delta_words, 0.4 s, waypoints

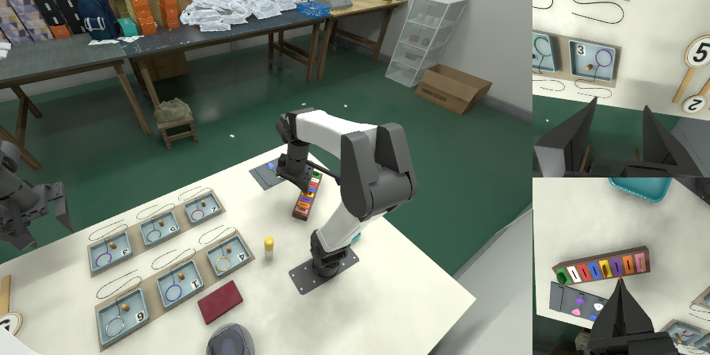R 123 561 459, -1 100 5, -39 4 -92, 0. L -520 515 278, -3 100 5, -86 0 -51, 75. Camera 644, 0 74 68, 100 0 0

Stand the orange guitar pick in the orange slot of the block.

R left 5 down 19 near 15 tipnear 1 close 1 L right 0
